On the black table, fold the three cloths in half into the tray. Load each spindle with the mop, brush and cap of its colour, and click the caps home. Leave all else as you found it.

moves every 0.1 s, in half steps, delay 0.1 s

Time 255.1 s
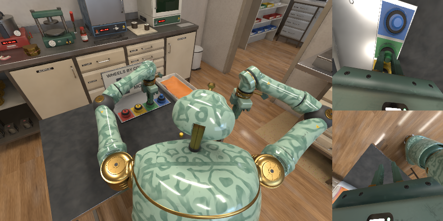C544 R583644393500600500501500400022e644610359 L477663440500600500555500416019e431624387

L500502500
hold
hold
L499500498500500500510
L499498498
L500492500
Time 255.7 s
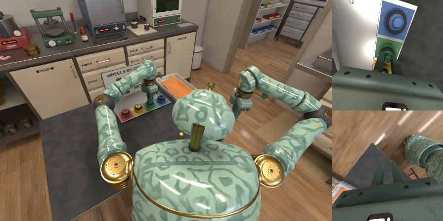C544 R583644393500600500501500400022e644610359 L477663440500600500555500416029e431624387

L502482499
L501478497
L499476498
L500480500
L502486499
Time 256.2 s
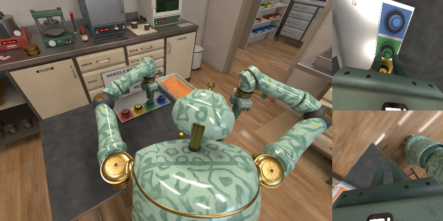C544 R583644393500600500501500400022e644610359 L477658440500600500555500416029e432621387

L499490498
hold
hold
hold
L500500500500500500471
hold
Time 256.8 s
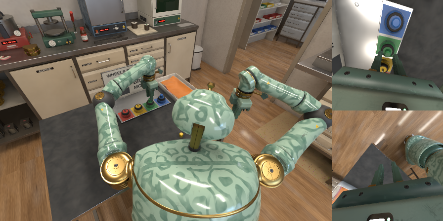C544 R583644393500600500501500400022e644610359 L477656440500600500555500416029e432620386

hold
hold
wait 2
L501500497
L501502497
L500504500
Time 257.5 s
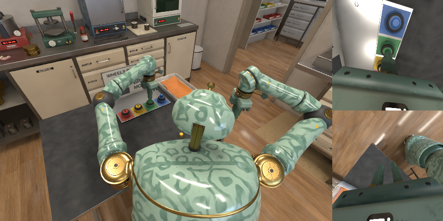C544 R583644393500600500501500400022e644610359 L477656440500600500555500416000e432620386

L500506500
L501506497
L501508497
L499510498
L499514498
L499516498
